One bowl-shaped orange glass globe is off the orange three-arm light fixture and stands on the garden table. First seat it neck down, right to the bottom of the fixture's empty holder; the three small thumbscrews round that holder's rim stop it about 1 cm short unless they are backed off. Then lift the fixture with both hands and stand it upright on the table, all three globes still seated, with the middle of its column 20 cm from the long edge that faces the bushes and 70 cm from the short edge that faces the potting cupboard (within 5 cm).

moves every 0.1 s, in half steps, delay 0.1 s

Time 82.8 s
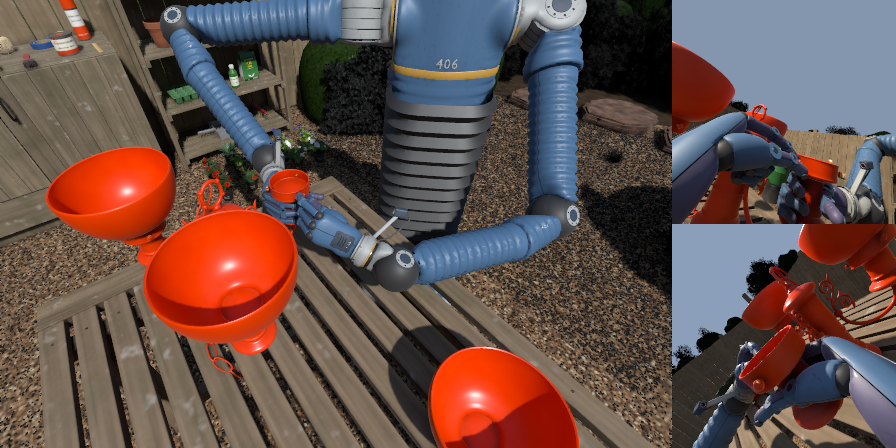C545 R475629390583501444444499417028t515504645i523551642m506543638r490557639e382570522 L475620382442506581570554546000t523472644i524448643m505469568r492471561e630651400

L506502508545500446500i501506497e554436451
L505500506545500446500i499509497e545422446
R503496501 L505498506545500446500i497511497e542398437
L506498508545500446500t500499500i495509499e536382433
L508500507545500446500t500498500e526382440
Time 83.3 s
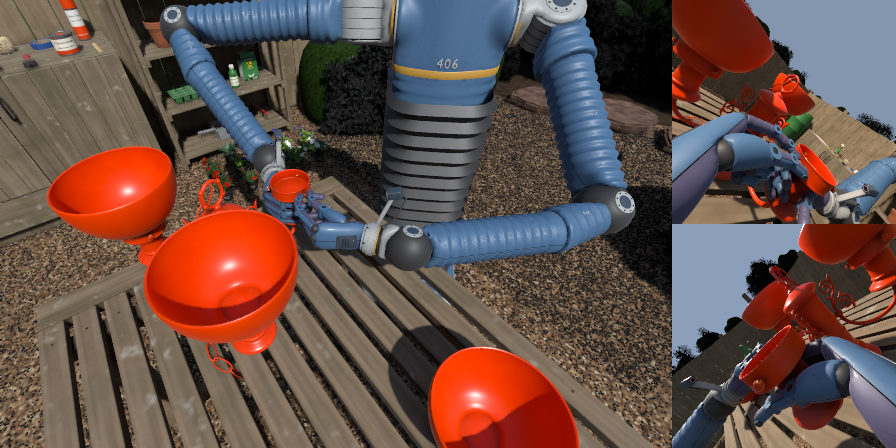C545 R475629390582500443443499418028t515504645i523551642m506543638r490557639e382570522 L475620383443499582582500557000t522473644i525450642m505469568r492471561e641635389

L508500507545500446500t501496500i495509499
L506500508545502446500t501495500i496510497
L507498510544502445500t501494500i497510496
L507496510544502445500i499507496e484388468
L507496510544502445500t500493499i502503497e478412478
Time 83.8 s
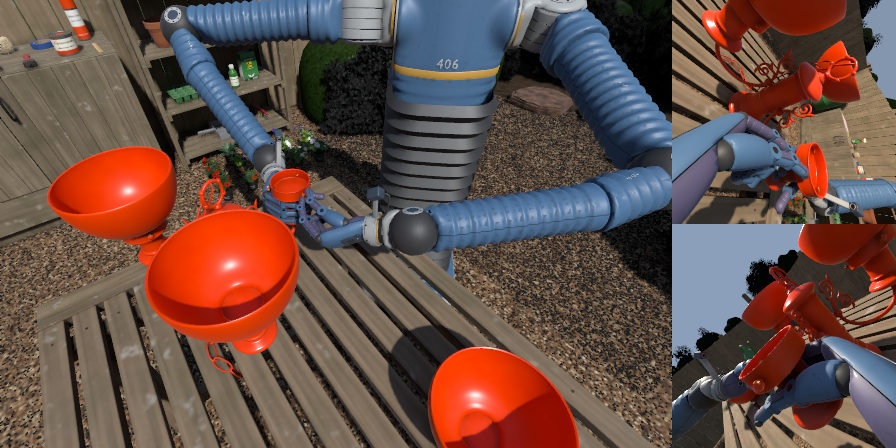C545 R475629390582500443443499418028t515504645i523551642m506543638r490557639e382570522 L477620383440491580565437542000t523472644i521451644m505469568r492471561e645598374

L507496510545502446500e472436485
L508494507545502446500e465448488
L505492506547502445500t499501500i500502499e462462492
L504492504547502445500t499502500i499504498e457472495
L504494504545502446500t498504501i499506498e456486497
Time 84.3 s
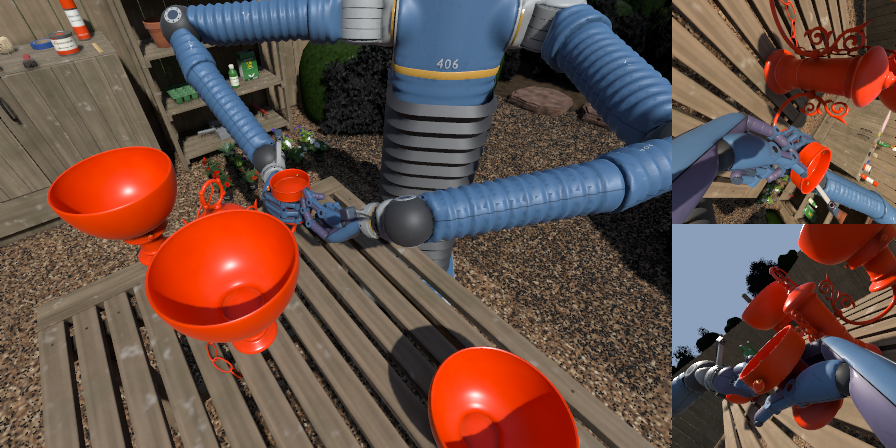C545 R475629390582500443443499418028t515504645i523551642m506543638r490557639e382570522 L478619384436488576530405510000t523471644i524449643m505469568r492471561e641587372

L504490504545502446500t499502500i498506497e455504500
L504490504546502448500i498507497e455530504
L504490504546502448500t501499500i497508497e452536506
L504488503546502448500t502496500e448534508
L500488504546502448500t501497500i498508497e445542512
